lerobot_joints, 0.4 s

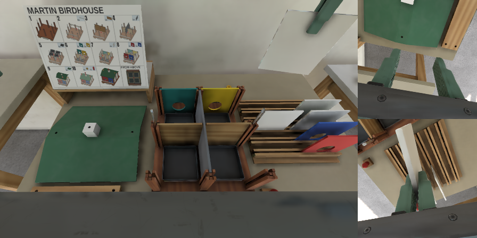R joints 149 43 -107 80 -68 101 -41, 542 -304 1156, 0 -1 -100, 97 -23 1, 5. L joints 146 72 -100 107 -75 107 -52, 424 410 1103, -1 1 -100, -100 -2 1, 50. Torso joints 421. Base. Head 0 56. Camera 178 0 1317, 57 0 -82, 0 -100 0
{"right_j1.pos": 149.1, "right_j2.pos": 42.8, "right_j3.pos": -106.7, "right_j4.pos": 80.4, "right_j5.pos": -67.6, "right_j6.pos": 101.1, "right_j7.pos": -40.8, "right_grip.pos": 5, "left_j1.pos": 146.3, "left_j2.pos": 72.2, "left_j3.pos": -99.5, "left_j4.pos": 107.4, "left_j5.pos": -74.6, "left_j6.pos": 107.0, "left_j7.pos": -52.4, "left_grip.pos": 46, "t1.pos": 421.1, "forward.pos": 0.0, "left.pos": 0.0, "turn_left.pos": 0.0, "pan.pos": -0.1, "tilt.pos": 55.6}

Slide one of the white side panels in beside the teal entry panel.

{"right_j1.pos": 150.4, "right_j2.pos": 34.5, "right_j3.pos": -108.2, "right_j4.pos": 82.9, "right_j5.pos": -62.3, "right_j6.pos": 96.6, "right_j7.pos": -14.5, "right_grip.pos": 0, "left_j1.pos": 146.3, "left_j2.pos": 72.2, "left_j3.pos": -99.5, "left_j4.pos": 107.4, "left_j5.pos": -74.6, "left_j6.pos": 107.0, "left_j7.pos": -52.4, "left_grip.pos": 46, "t1.pos": 421.2, "forward.pos": -0.1, "left.pos": -0.1, "turn_left.pos": 0.0, "pan.pos": -0.1, "tilt.pos": 55.6}
